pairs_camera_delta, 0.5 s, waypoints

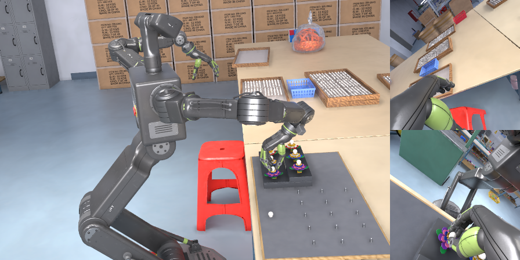R 285 133 1683, 9 94 34, -99 5 11, 6, tips 15 39 123, 22 60 126, 4 59 124, -13 55 122, -28 56 110. L 51 -264 2284, 9 93 35, -97 16 -17, 96, tips 15 12 123, 21 -106 124, 4 -106 125, -13 -107 122, -28 -104 102. Base. Camera 815, -9 -93 -35

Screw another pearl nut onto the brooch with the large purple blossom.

R: position x=-3 y=+2 z=-2 rotation rx=+4.6 ry=+47.7 rz=+17.5 grip=-6 thumb thumb_x=+3 thumb_y=+14 thumb_z=-5 index index_x=-2 index_y=-13 index_z=-5 middle middle_x=+0 middle_y=-3 middle_z=-1 ring ring_x=+0 ring_y=+0 ring_z=+0 little little_x=+0 little_y=+0 little_z=+0 | L: position x=+0 y=+0 z=-1 | base forward=+0 left=+0 turn_left=+0.0
